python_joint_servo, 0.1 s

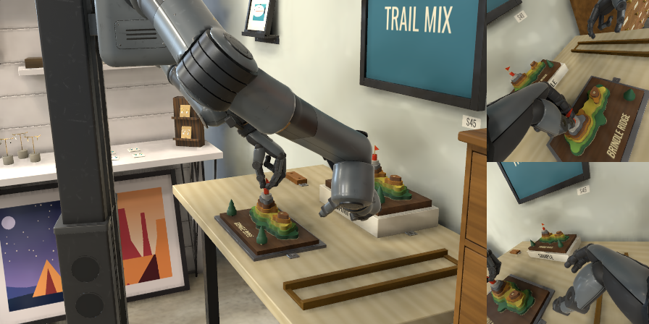R joints 19 61 -55 95 130 -27 -24, 435 -146 135, -31 71 -63, 93 37 -4, 64, tips 17 6 124, 27 87 125, 6 87 125, -13 41 66. L joints -2 58 -65 124 -7 -49 71, 315 120 116, -16 -9 -98, -96 25 13, 0, tips 17 -41 123, 24 -55 124, 6 -57 125, -14 -43 56. Torso joints 915. Base. Camera 112 -1261 566, 10 96 -27, 99 -11 -3
right.servo_j([0.323, 1.069, -0.954, 1.664, 2.270, -0.478, -0.417])
right.gripper.move(0.064)
right.move_thumb(0.017, 0.006, 0.124)
right.move_index(0.027, 0.087, 0.125)
right.move_middle(0.006, 0.087, 0.125)
right.move_ring(-0.013, 0.041, 0.066)
left.servo_j([-0.040, 1.004, -1.142, 2.160, -0.115, -0.858, 1.235])
left.gripper.move(0.000)
left.move_thumb(0.017, -0.041, 0.123)
left.move_index(0.024, -0.055, 0.124)
left.move_middle(0.006, -0.057, 0.125)
left.move_ring(-0.014, -0.043, 0.056)
torso.move(0.915)
base.move(0.000, 0.000, 0.000)

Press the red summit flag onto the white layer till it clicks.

right.move_thumb(0.017, 0.007, 0.124)
right.move_index(0.028, 0.086, 0.125)
right.move_middle(0.006, 0.087, 0.124)
left.servo_j([-0.040, 1.003, -1.142, 2.159, -0.115, -0.858, 1.235])
left.move_thumb(0.017, -0.048, 0.121)
left.move_index(0.024, -0.052, 0.123)
left.move_middle(0.006, -0.048, 0.120)
left.move_ring(-0.013, -0.043, 0.056)
